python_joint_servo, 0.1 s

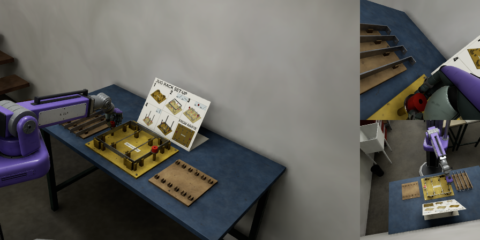R joints -28 77 13 11 -42 -18, 551 310 78, 0 0 -100, 77 64 0, 24, tips 15 28 122, 21 68 123, 4 67 123, -13 61 119, -28 63 108. Torso joints 698. Base. Camera -5 -1280 1105, 46 73 -50, 87 -49 9
arm.servo_j([-0.488, 1.352, 0.013, 0.195, -0.724, -0.315])
arm.gripper.move(0.024)
arm.move_thumb(0.015, 0.028, 0.122)
arm.move_index(0.021, 0.068, 0.123)
arm.move_middle(0.004, 0.067, 0.123)
arm.move_ring(-0.013, 0.061, 0.119)
arm.move_little(-0.028, 0.063, 0.108)
torso.move(0.698)
base.move(0.000, 0.000, 0.000)

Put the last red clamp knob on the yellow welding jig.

arm.servo_j([-0.540, 1.346, 0.008, -0.054, -0.703, 0.084])
arm.gripper.move(0.009)
arm.move_thumb(0.019, 0.046, 0.116)
arm.move_index(0.021, 0.055, 0.120)
arm.move_middle(0.005, 0.058, 0.120)
